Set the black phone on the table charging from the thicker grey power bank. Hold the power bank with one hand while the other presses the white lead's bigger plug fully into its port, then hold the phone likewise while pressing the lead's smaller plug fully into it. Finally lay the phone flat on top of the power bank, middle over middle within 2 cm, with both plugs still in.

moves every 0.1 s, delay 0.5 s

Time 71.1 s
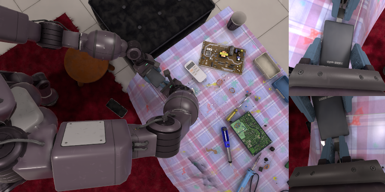C583 R528759296462582543573499568014e516648240 L514761308552571452432500427068e409700334

R498501502505494507500
R498500503505495506500
R498501504504497504500
R498501504502498503500 L501500500500499500500
R498501504501499502500
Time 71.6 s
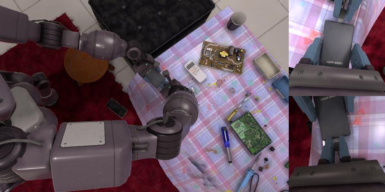C583 R527758296460580544573499569014e516649238 L514761308552570451431500427068e409700334

hold
hold
hold
R496500503 L502499497
R495500504 L503499496
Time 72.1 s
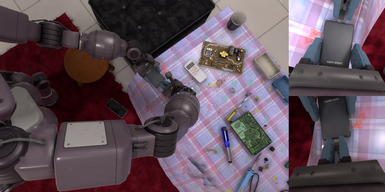C583 R528759296452575545569500573014e515654239 L514761308552571452432500427068e409700334

R494500505502500502500 L504498495
R494500506 L505498495
R493500507 L505498494
R491499508502499503500 L506498493
R490499509503499503500 L506497492
R491500508503499503500 L506498493
